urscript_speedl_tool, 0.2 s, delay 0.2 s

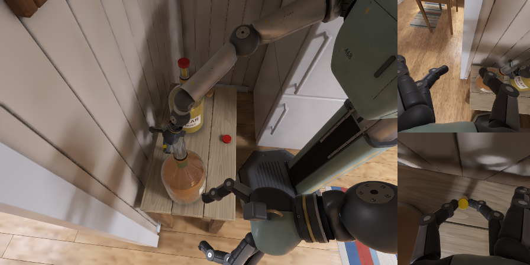R -153 833 445, -37 93 -5, -14 0 99, 15, tips 0 -19 144, 23 95 136, 0 14 146, -23 95 136. L 19 382 56, -82 57 6, 7 0 100, 60, tips 0 40 145, 23 -102 129, 0 -38 146, -23 -103 129. Base. Camera 888, 0 85 53, 100 0 0

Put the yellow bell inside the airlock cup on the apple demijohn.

speedl(in_tool([0.028, -0.003, -0.079, 0.00, 0.00, 0.00]), a=5) # right
rq_move(254) # right
set_thumb([0.000, 0.000, 0.000]) # right
set_index([0.000, -0.022, 0.014]) # right
set_middle([0.000, 0.000, 0.000]) # right
set_ring([0.000, -0.017, 0.014]) # right
speedl(in_tool([0.000, 0.000, 0.000, 0.00, 0.00, 0.00]), a=5) # left
rq_move(131) # left
set_thumb([0.000, 0.000, 0.000]) # left
set_index([0.000, 0.000, 0.000]) # left
set_middle([0.000, 0.000, 0.000]) # left
set_ring([0.000, 0.000, 0.000]) # left
set_base([0.000, 0.000, 0.00])
